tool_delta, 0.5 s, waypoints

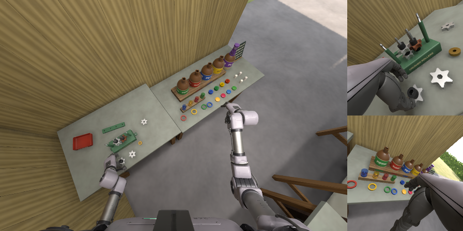R 351 734 299, 0 100 0, 0 0 100, 96, tips 15 -12 123, 26 105 124, 5 106 125, -16 106 122, -40 102 103. L -395 895 -1, 0 100 0, 57 0 -82, 53, tips 15 -13 125, 24 -81 125, 5 -81 126, -14 -79 122, -35 -80 110. Base. Camera 954, 0 93 36, 100 0 0

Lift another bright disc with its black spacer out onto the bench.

R500500500 L533424386500500500499t500500500i500500500m500501499r500499500l500499500 B500500500
